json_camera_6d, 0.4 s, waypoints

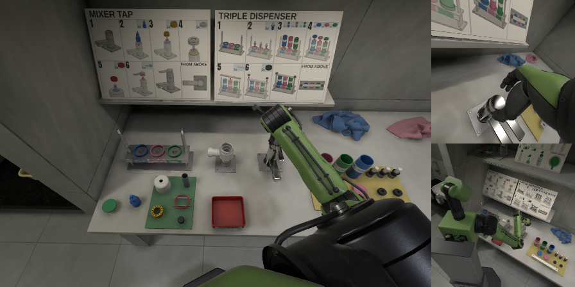R 239 -20 785, -6 53 85, 84 -43 32, 58, tips 15 10 124, 24 83 125, 6 83 125, -10 40 66. Base. Head -25 53. Camera 787, 0 -60 -80
{"arm": {"position": [0.239, -0.020, 0.785], "rotation": [-0.534, -0.731, 0.424, 0.844, -0.428, 0.324], "gripper": 0.058, "thumb": [0.015, 0.010, 0.124], "index": [0.024, 0.083, 0.125], "middle": [0.006, 0.083, 0.125], "ring": [-0.010, 0.040, 0.066]}, "base": [0.000, 0.000, 0.000], "head": [-0.436, 0.924]}

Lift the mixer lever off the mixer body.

{"arm": {"position": [0.240, 0.000, 0.809], "rotation": [-0.604, -0.691, 0.396, 0.794, -0.484, 0.367], "gripper": 0.058, "thumb": [0.015, 0.010, 0.124], "index": [0.024, 0.083, 0.125], "middle": [0.006, 0.083, 0.125], "ring": [-0.010, 0.040, 0.066]}, "base": [0.000, 0.000, 0.000], "head": [-0.435, 0.924]}
